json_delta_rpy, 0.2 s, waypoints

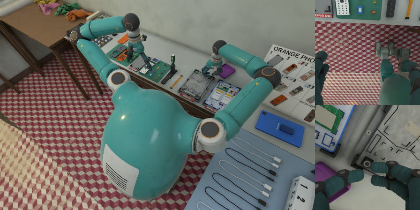R 572 -34 28, 11 6 -99, -58 82 -1, 9, tips 0 -14 130, 12 12 131, -12 12 130. L 277 279 199, 0 0 -100, 0 -100 0, 126, tips 0 75 145, 12 -74 147, -12 -74 147. Base. Camera -213 -258 827, 42 38 -82, 59 -80 -6

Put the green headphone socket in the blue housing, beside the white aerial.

{"right": {"position": {"x": 0.4, "y": 35.3, "z": 0.0}, "rotation": {"roll": 0.6, "pitch": -0.3, "yaw": -14.0}, "thumb": {"thumb_x": 0.0, "thumb_y": -0.4, "thumb_z": 0.1}, "index": {"index_x": 0.0, "index_y": 0.1, "index_z": -0.1}, "middle": {"middle_x": 0.0, "middle_y": -0.5, "middle_z": 0.2}}, "left": {"position": {"x": 0.1, "y": 0.1, "z": 0.2}, "rotation": {"roll": -0.1, "pitch": 0.0, "yaw": 0.0}}, "base": {"forward": -0.1, "left": 0.1, "turn_left": 0.0}}
